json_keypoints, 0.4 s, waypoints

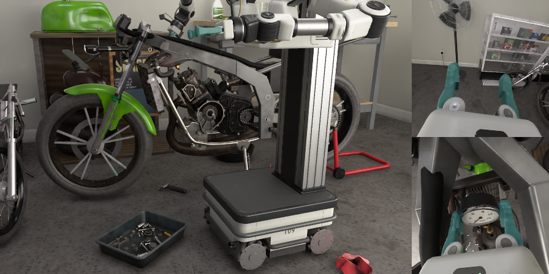R 256 -628 796, 60 5 -80, 3 -100 -4, 65. L 428 335 877, 99 -10 -7, -11 -99 -12, 72. Camera 767 1321 910, -34 -90 -29, -94 35 1
{"right": {"points": [183.5, -633.5, 891.5, 254.2, -585.1, 797.4, 257.2, -670.2, 794.4]}, "left": {"points": [308.8, 347.2, 885.1, 423.0, 290.1, 871.2, 432.8, 380.9, 882.2]}}

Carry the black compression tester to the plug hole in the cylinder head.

{"right": {"points": [172.7, -633.8, 886.2, 243.6, -590.2, 791.9, 246.2, -665.5, 789.3]}, "left": {"points": [308.8, 347.3, 885.0, 423.0, 290.1, 871.2, 432.8, 381.0, 882.2]}}
